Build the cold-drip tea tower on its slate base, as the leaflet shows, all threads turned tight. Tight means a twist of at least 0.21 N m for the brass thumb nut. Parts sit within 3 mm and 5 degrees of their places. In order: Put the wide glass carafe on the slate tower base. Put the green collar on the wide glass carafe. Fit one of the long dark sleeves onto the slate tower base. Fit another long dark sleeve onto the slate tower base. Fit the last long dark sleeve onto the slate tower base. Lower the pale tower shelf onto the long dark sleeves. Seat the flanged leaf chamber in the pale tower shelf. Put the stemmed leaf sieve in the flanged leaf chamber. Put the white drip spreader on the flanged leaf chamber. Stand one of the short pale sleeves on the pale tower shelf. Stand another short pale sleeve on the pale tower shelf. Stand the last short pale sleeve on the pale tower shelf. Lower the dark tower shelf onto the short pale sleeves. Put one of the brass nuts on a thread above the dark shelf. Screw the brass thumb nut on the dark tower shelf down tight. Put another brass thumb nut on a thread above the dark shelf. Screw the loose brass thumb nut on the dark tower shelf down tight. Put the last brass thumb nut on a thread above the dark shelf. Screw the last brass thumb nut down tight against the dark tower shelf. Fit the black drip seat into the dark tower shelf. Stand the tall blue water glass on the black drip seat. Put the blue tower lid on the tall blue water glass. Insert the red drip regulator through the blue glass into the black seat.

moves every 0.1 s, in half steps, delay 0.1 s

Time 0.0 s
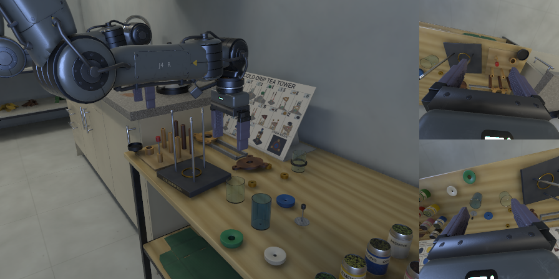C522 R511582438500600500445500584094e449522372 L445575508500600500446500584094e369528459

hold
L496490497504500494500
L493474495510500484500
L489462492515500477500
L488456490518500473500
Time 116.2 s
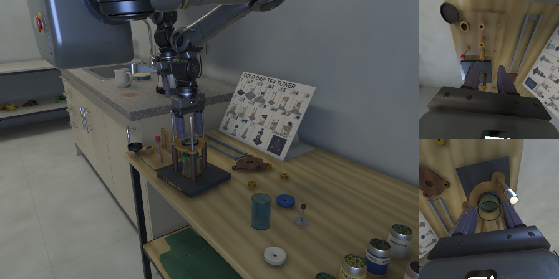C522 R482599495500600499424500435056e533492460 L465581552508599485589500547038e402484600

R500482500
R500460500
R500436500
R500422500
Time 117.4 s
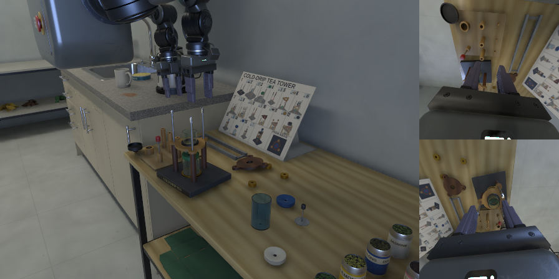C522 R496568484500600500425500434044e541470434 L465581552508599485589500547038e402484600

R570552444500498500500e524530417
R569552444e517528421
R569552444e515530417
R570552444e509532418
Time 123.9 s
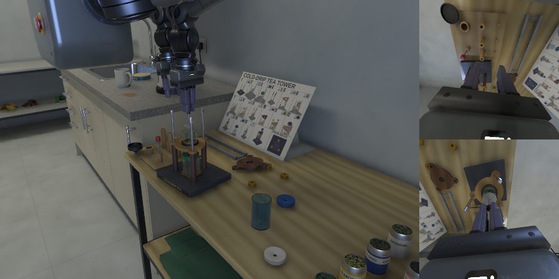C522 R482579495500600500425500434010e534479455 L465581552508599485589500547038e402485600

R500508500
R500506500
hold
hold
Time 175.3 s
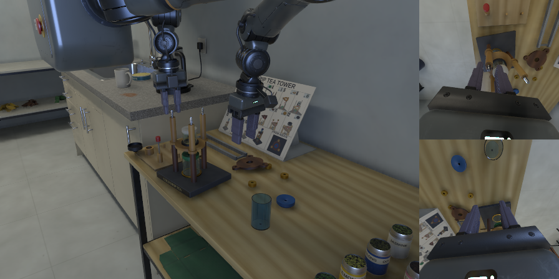C522 R522589457493599509424500435044e541488383 L468578500501600500593499536029e463476564

R535554581493490490500e524514624 L515442540497498499500e448454543
R536554583493490490500 L526472563495496498500e437486562
R536554583493490490500 L529500582493494499500e427508573
R537554582493490490500 L524516591492494497500
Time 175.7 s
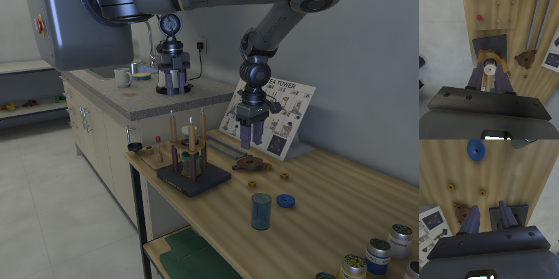C522 R530601475499600503430501429044e547492409 L472569511502600497593499538029e452467573

R537554582493490490500 L511524592494496496500
R537554582493490490500 L489528588494496496500
R537554580493490490500 L466528581494494496500
R536554578493492490500e461536603 L446526573492494497500e391526551
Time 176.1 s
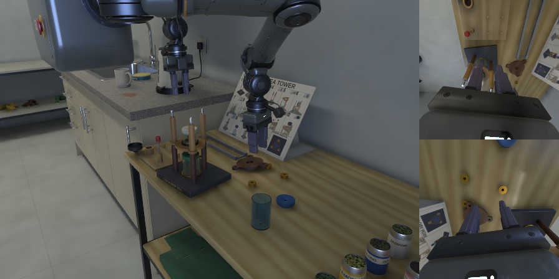C522 R540615495507600496436501423044e543502439 L471574533505599491591499542029e428475592

R534550575494492492500 L433526564492494497500e381526544
R529540564495492494500e458540569 L426524554494494496500
R520528541497494495500e469542542 L430520543494494496500e375546523
R511514517498498496500e485524516 L442516532e394546516
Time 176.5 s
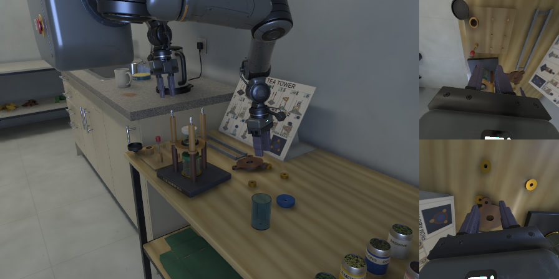C522 R545624509511599493441501419044e534510455 L456580545508599486589500546029e400482600

L458512523497498499500
R504500498 L483506511
hold
L500500500
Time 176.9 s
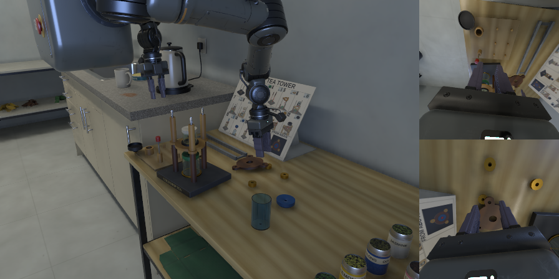C522 R546624510512599492441501419044e533511456 L451581548509598485588500547029e390486601

hold
hold
hold
R504524498
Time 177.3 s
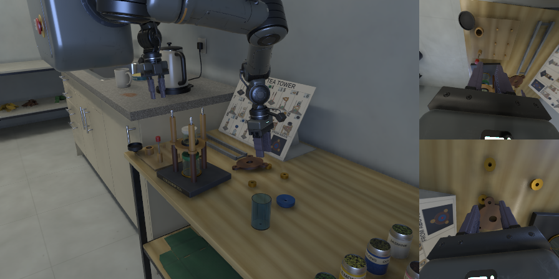C522 R546624510512599492441501419044e533511456 L450581548508598485588500547029e390486601

R505546496501500497500
R504552494
R505544496
R504524498
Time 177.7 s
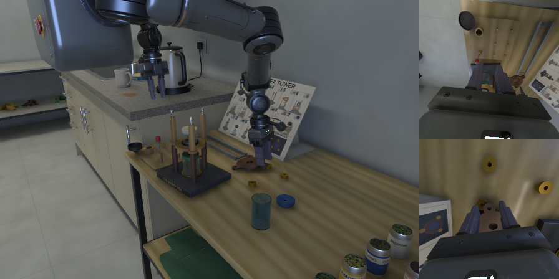C522 R547633509513599493441502419044e531517457 L450581548508598485588500547029e390486601

hold
hold
R502500499500500500475
hold
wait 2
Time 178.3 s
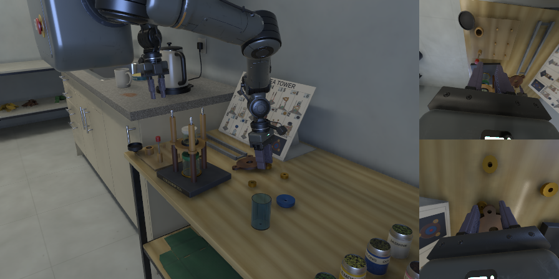C522 R547635508513599493441502419044e530519457 L450581548508598485588500547029e390486601

hold
hold
hold
hold
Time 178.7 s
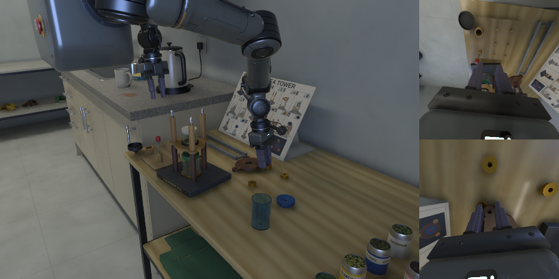C522 R547635508513599493441502419026e530519457 L450581548508598485588500547029e390486601

R500500500500500500492
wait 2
R500476500
R500448500
R503426501
R500416500
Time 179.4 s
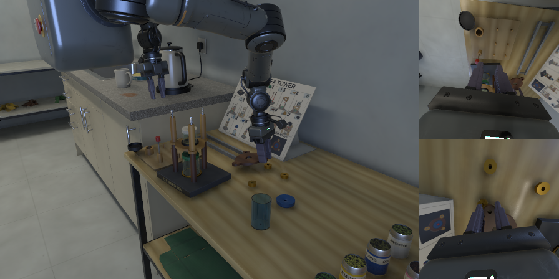C522 R547628508514599493441502419026e532515456 L450581548508598485588500547029e390486601

R498412501
R498414501
R500414500
R500412500
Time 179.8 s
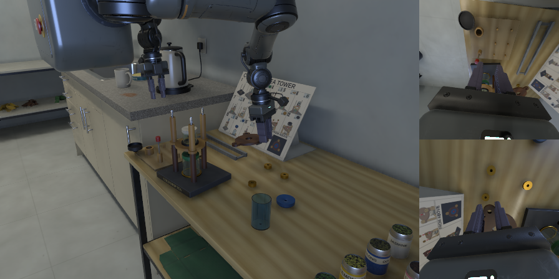C522 R547606509514599493441503419026e538501450 L450581548508598485588500547029e390486601

R500412500e509444487
R497414499e503428492
R491416500e496420497
R482418500e492422497
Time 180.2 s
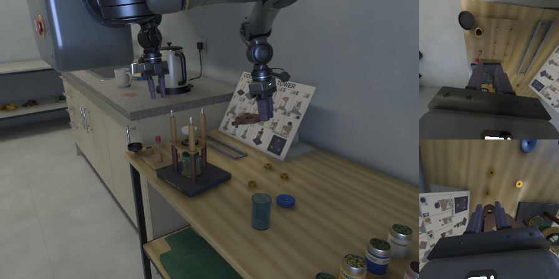C522 R546589508514599493441503419026e539490448 L450581548508598485588500547029e390486601

R472432498500494500500e493440495
R465448497499488503500e491448495
R463462498500478504500e488450499
R469474500500468504500
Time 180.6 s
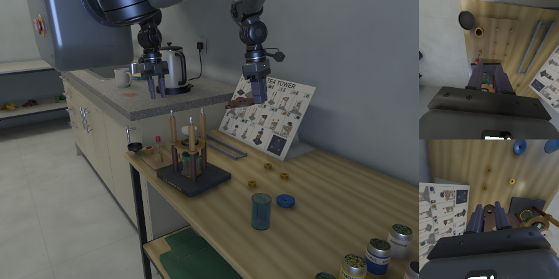C522 R540575508513599494446502416026e538476447 L450581548508598485588500547029e390486601

R469482500498464505500
R464486500498464505500
R460488500500464504500
R459492498500464504500
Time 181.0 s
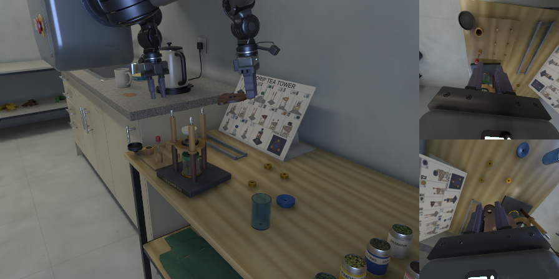C522 R532571508511599496471500404026e536469446 L450581548508598485588500547029e391486601

R456494497498464505500
R453496499498464505500
R450498498500464504500e492486506
R450500498500464504500e494490505
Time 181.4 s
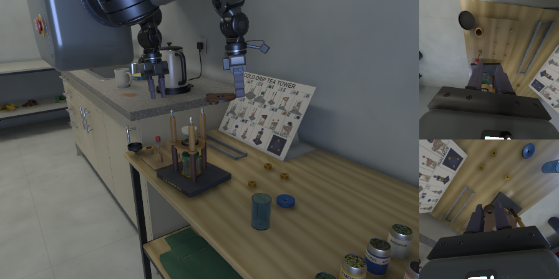C522 R522570507509600498499499400026e536467446 L450581548508598485588500547029e391486601

R450500498498464505500e498504505
R450500498498464505500
R450498498500464504500
R449498496500464504500
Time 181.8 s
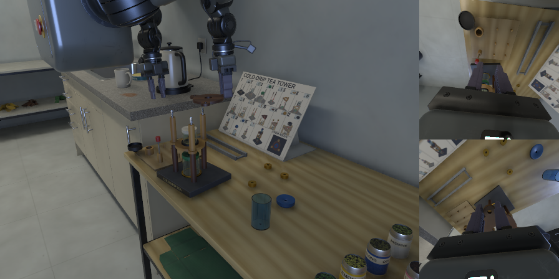C522 R510570507505600500530498405026e534466447 L450581548508598485588500547029e390486601

R449500496498464505500
R450500498498464505500
R453502499498464505500 L500500500
R459506498500466504500
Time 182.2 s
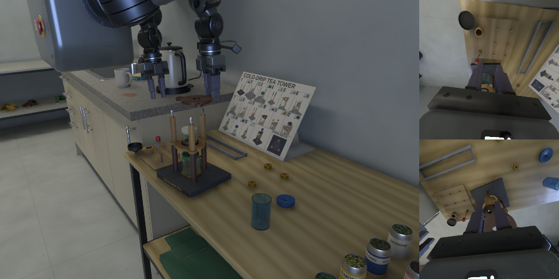C522 R499570506502600500555499417026e532466451 L450581548508598485588500547029e390486601

R468518498500474504500
R477526498499486503500
R488522499
R497514499
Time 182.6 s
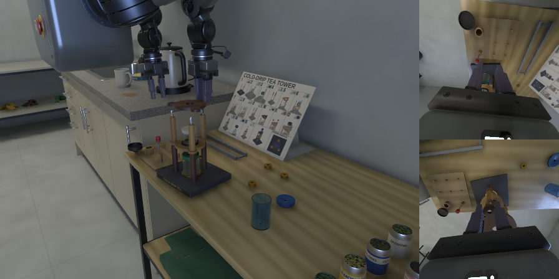C522 R494574506500600500566500424026e532468454 L450581548508598485588500547029e391486601

R500510500
R501508502
hold
hold
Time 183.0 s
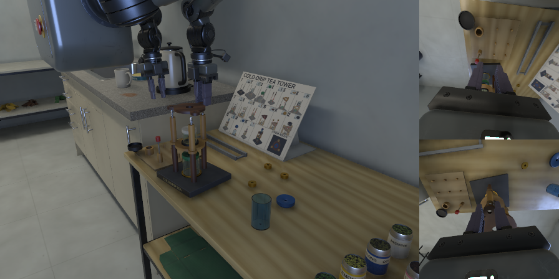C522 R494576506500600500565500424026e532470454 L450581548508598485588500547029e391486601

hold
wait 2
R502500499502506499500
R503504496502518499500
R503506496502522499500e502502499
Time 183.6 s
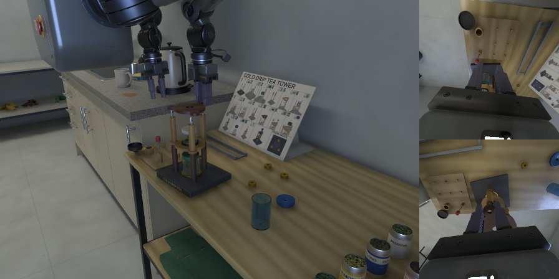C522 R494576505501600501560500420026e533470454 L450581548508598485588500547029e390486601

R501506497502516499500
R500506500500510500500
R499510498
R500510500
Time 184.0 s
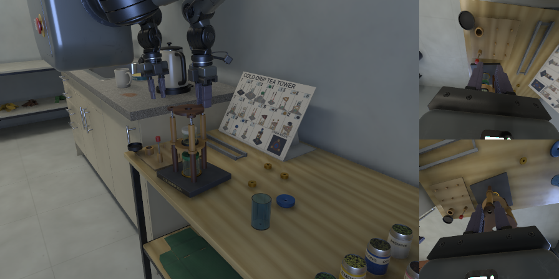C522 R494578505501600501553500415026e533471454 L450581548508598485588500547029e391486601

R500510500
R500510500
R500510500
R500510500
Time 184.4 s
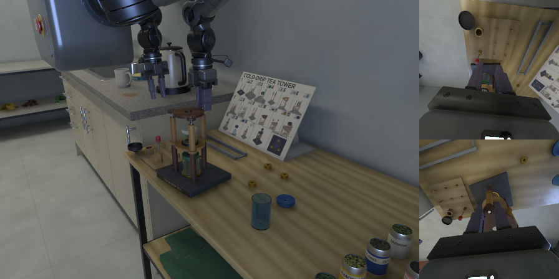C522 R494580505501600501553500415026e533473455 L450581548508598485588500547029e391486601

R500510500
R500510500
R500510500
R500510500
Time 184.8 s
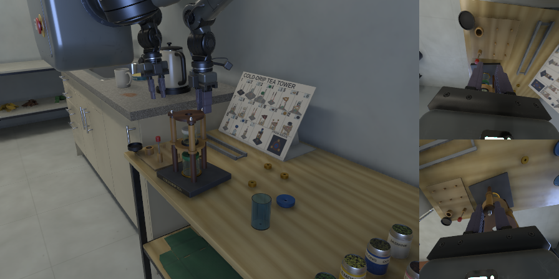C522 R494583505501600501553500415026e533474455 L450581548508598485588500547029e391486601

R500510500
R500508500
R500500500
hold
hold
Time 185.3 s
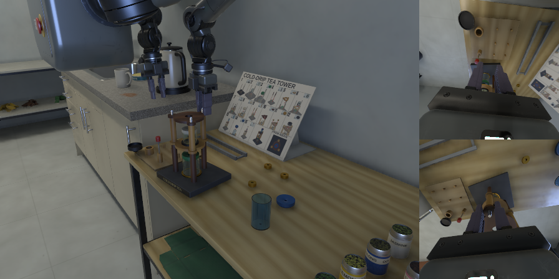C522 R494584505501600501553500415026e533475456 L450581548508598485588500547029e391486601

hold
hold
hold
R500500500500500500512
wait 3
R500498500
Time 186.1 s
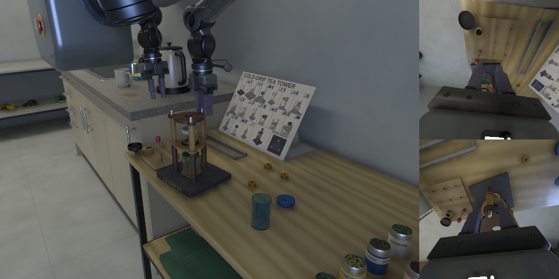C522 R494584505501600501553500415038e533475456 L450581548508598485588500547029e391486601

R500480500
R500456500500500500508
R506440495
R514434491500498500500
